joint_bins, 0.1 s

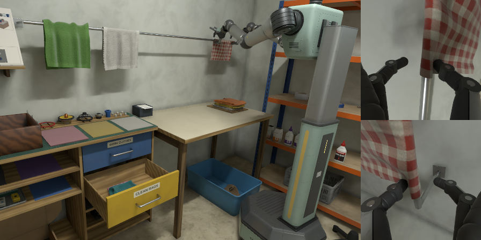R joints 73 13 -17 45 -24 -49 31, 952 -265 1376, 88 1 -47, 47 6 88, 42, tips 0 -30 145, 23 103 129, 0 29 147, -23 103 129. L joints 68 -16 -12 47 4 -52 14, 916 -31 1372, 87 -21 -44, -46 -7 -88, 41, tips 0 29 144, 23 -101 131, 0 -29 147, -23 -102 129. Torso joints 933. Base. Camera -785 1407 1286, 80 -53 -29, -54 -84 6

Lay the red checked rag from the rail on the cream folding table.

126 129 128 131 127 127 128 77 128 128 128 128 128 128 128 128 128 128 128 128 126 128 128 131 128 127 128 79 128 128 128 128 128 128 128 128 128 128 128 128 128 128 128 128
